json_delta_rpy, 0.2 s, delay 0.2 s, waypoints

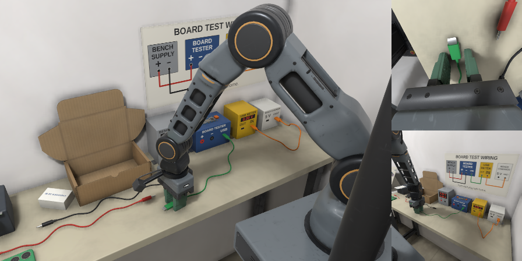R 381 257 12, 0 2 -100, 97 23 0, 28. Base. Camera -222 485 623, 77 -37 -51, -43 -90 0

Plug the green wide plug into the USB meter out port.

{"arm": {"position": {"x": 0.3, "y": -0.2, "z": -1.4}, "rotation": {"roll": 0.4, "pitch": 0.3, "yaw": -0.4}, "grip": 0.00}, "base": {"forward": 0.3, "left": 0.0, "turn_left": 0.0}}
